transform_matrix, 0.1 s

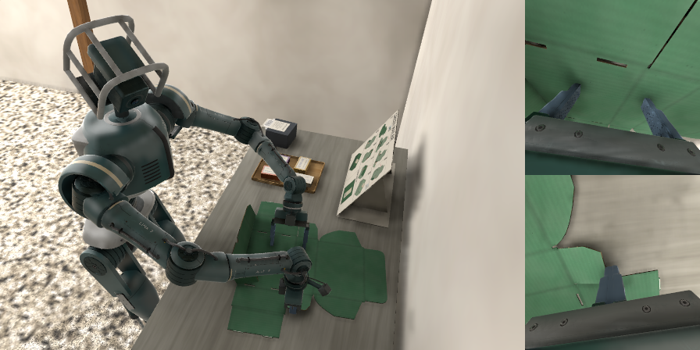R 590 -172 36, 1 -1 -100, 8 -100 1, 0. L 517 91 18, 5 -50 -86, 100 9 0, 100. Base. Camera 678 -941 1136, -19 76 -62, 97 26 2
right matrix: 0.996 0.085 0.011 0.590 0.085 -0.996 -0.012 -0.172 0.010 0.013 -1.000 0.036; gripper: 0.000
left matrix: -0.080 0.996 0.048 0.517 0.861 0.093 -0.501 0.091 -0.503 0.001 -0.864 0.018; gripper: 0.100
base: 0.000 0.000 0.000

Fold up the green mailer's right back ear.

right matrix: 0.996 0.089 0.007 0.588 0.089 -0.996 0.000 -0.157 0.007 0.000 -1.000 0.055
left matrix: -0.078 0.996 0.049 0.515 0.864 0.092 -0.495 0.091 -0.498 0.004 -0.867 0.008
